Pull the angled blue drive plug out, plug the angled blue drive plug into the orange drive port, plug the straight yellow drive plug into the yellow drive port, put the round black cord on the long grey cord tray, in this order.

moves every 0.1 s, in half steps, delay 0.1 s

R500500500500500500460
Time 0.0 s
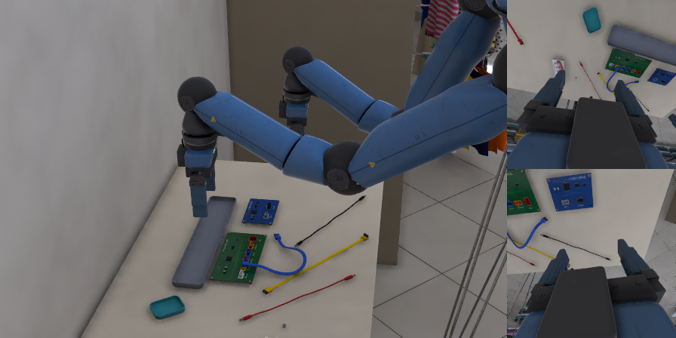C529 R520733691500600500511500599094e581699646 L467709588500600500511500599094e535672552

R492504483500500500460 L494500479
R480510459500502500460 L484498448
R469518435 L475500420
R462522420500502500500 L471500403
R460522414500502500460 L469500397
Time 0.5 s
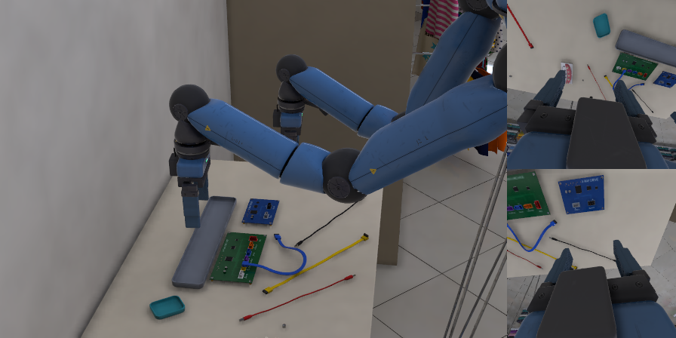C529 R514736679500600500512500599065e581700641 L462709573500600500511500599094e533674544

R460522414500502500464 L466498397
R461524419498504501500 L469500400
R461526419 L470500401
R459524417498502501500 L473498412
R459522417500502500500 L475498428
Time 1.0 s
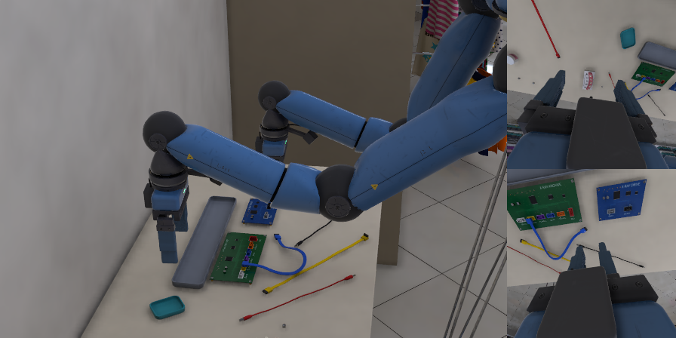C529 R504743658500600500514500599029e579700635 L454710548500600500511500599094e530674533

R459522417500504500500 L484500454
R459524417 L495500481
R459528420498502501500
R462534423
R465546428498502501500
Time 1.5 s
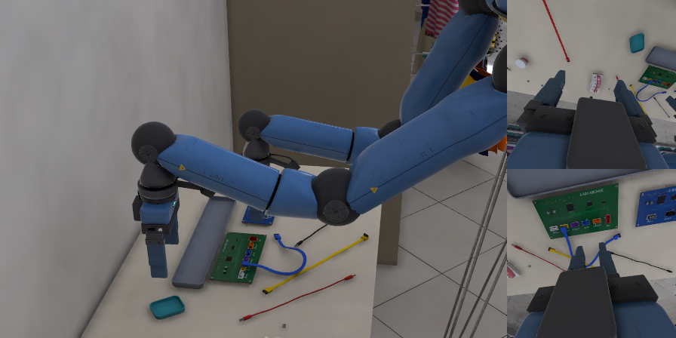C529 R493750635501600500517499599029e573698629 L452709539500600500511500599094e528672528

R467558437
R476560450500502503500
R484552467500502503500
R492534483
R498514494
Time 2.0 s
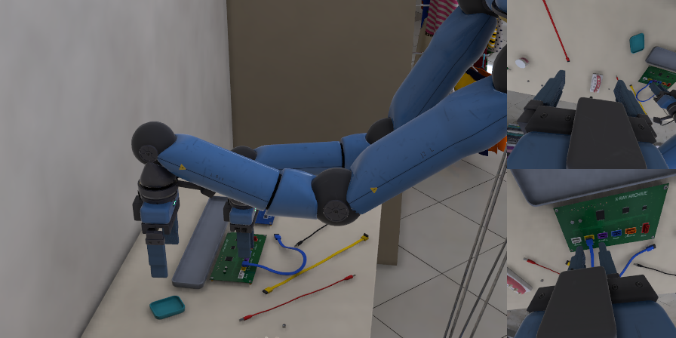C529 R486765621500600500519500598029e566695624 L452710540500600500511500599094e528672528

hold
hold
R501502502
R501516502
R500528500
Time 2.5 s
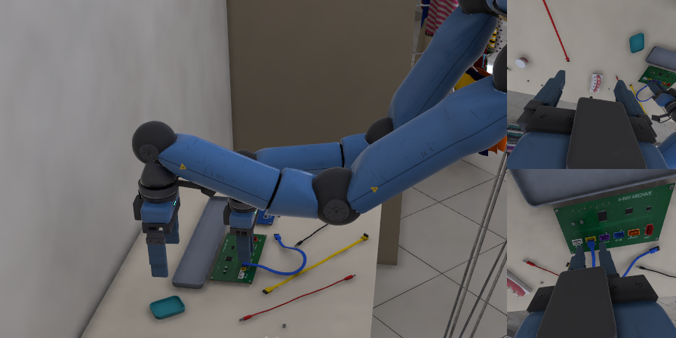C529 R486766621500600500519500598029e565695624 L452709540500600500511500599094e528672528

R500530500500502500500
R500522500
R500512500500500500500
hold
hold
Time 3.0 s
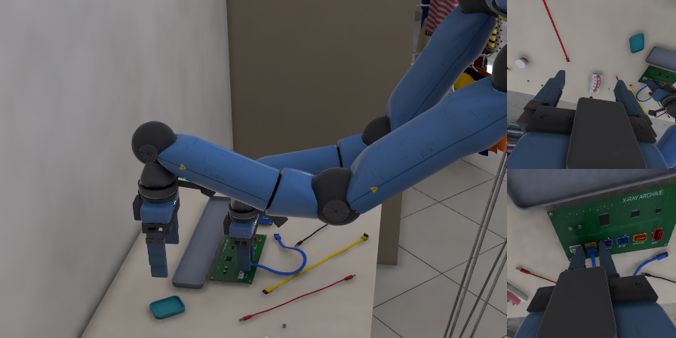C529 R486772621500600500519500598029e563694624 L452709540500600500511500599094e528672528

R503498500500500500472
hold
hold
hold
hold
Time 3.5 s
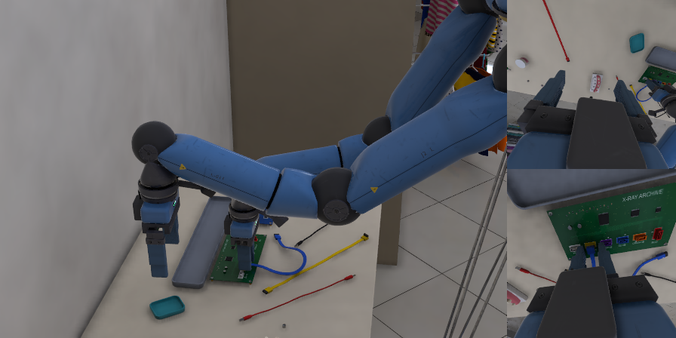C529 R486772621500600500519500598019e564694624 L452709540500600500511500599094e528672528

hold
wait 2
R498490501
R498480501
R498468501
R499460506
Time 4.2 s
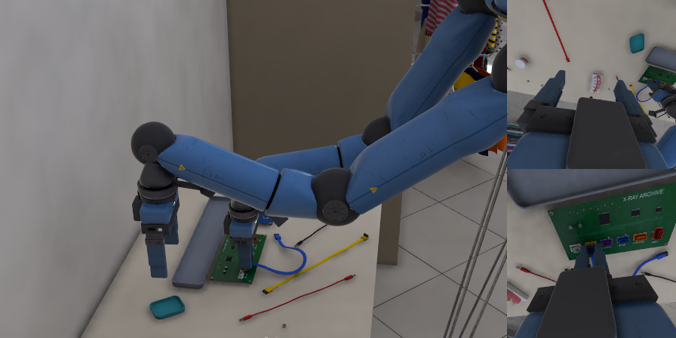C529 R486771621501600500519500598013e564694624 L451710540500600500511500599094e528672529

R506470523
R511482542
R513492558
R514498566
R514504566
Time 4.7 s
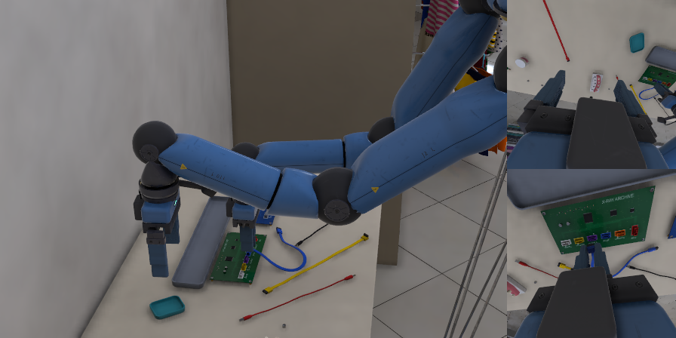C529 R488765629500600500519500598014e567696627 L452709540500600500511500599094e528672528

R513510558
R510518541
R506524523
R502516512
hold
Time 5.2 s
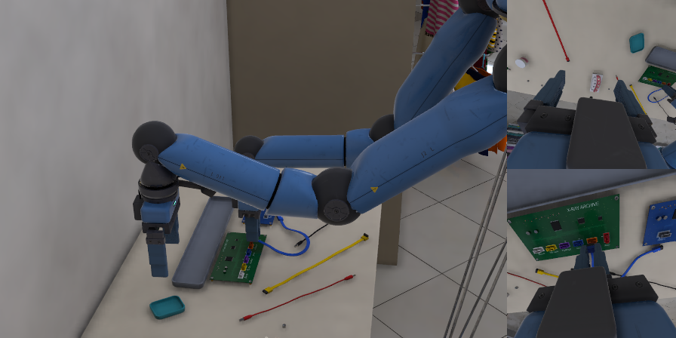C529 R491769643500600500519500598013e568696631 L452709540500600500511500599094e528672528

hold
hold
hold
R504500499
R507500499 B502500500
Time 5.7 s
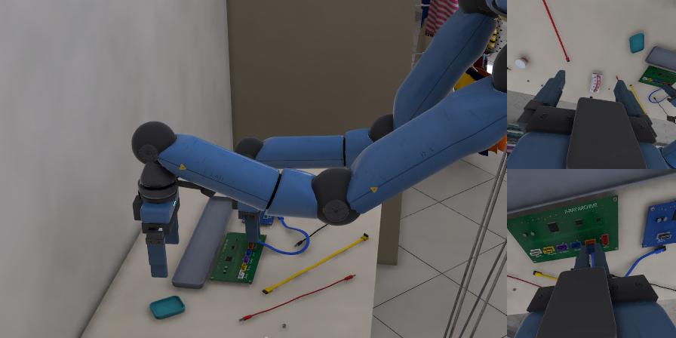C529 R490769643500600500519500598013e568696631 L452709540500600500511500599094e528672528

R512500498 B505500500
R514500499 B508500500
R519500498 B511500500
R523500497 B513500500
R525500496 B513500500
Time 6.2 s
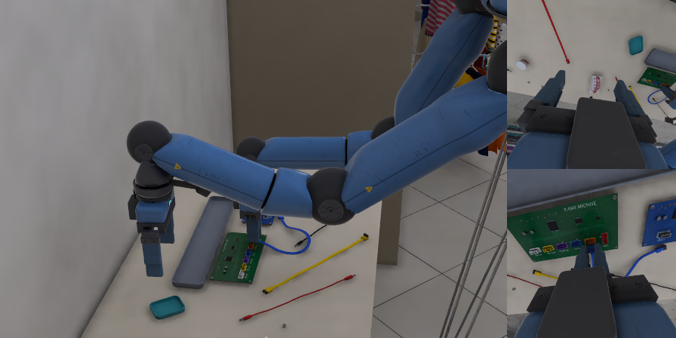C529 R491769643500600500519500598013e569698631 L449709540500600500511500599094e525672529

R527502496 B514500500
R530500496 B515500500
R532498498 B514500500
R529500498 B513500500
R526500497 B513500500
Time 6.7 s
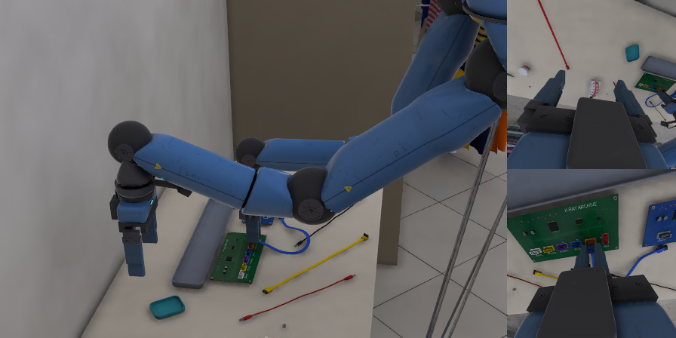C529 R491769643500600500519500598013e570701631 L441709541500600500511500599094e517672530

R523500497 B512500500
R519500498 B509500500
R514500499 B507500500
R510498500 B505500500
hold
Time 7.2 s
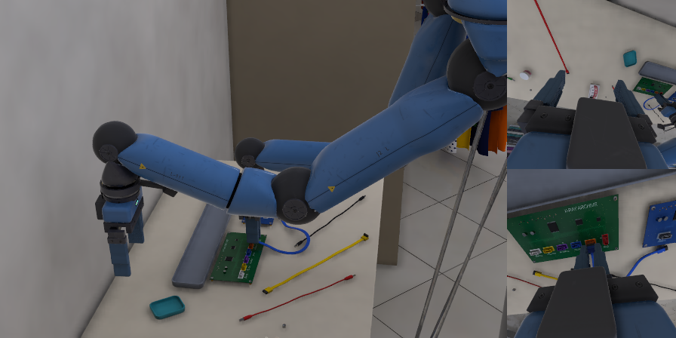C529 R491769643500600500519500598013e570703631 L435710542500600500511500599094e511672530

hold
hold
R502498499497500490500
R500498500495500478500
R497498500495500471500
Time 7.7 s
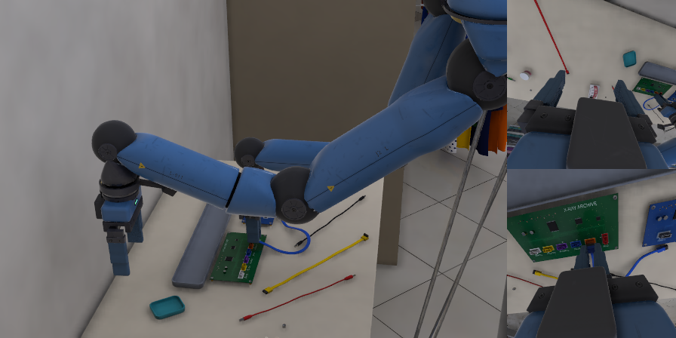C529 R491769643503600499519500598013e568703631 L435709542500600500511500599094e511672530

R497498500494500467500
R499496498493500465500
R500494500494500467500
R501494502496500473500
R500496500497500480500
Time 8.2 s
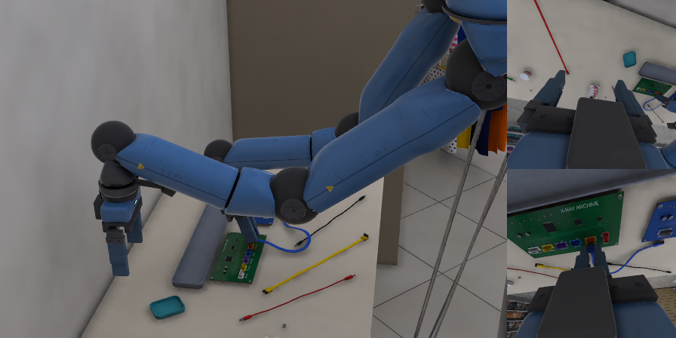C529 R490769643533594494519500598013e548694634 L434710542500600500511500599094e511672530

R502498499497500490500
hold
hold
hold
R500508500
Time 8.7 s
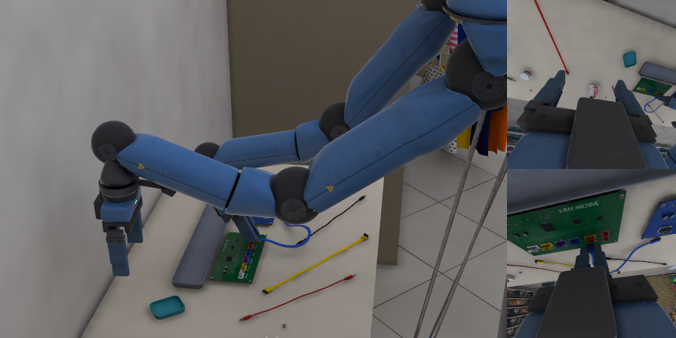C529 R491768642542590492519500598013e541690635 L435710542500600500511500599094e511672530

R498516501
R498516501
R500516500
R500522500500500500500
R500526500
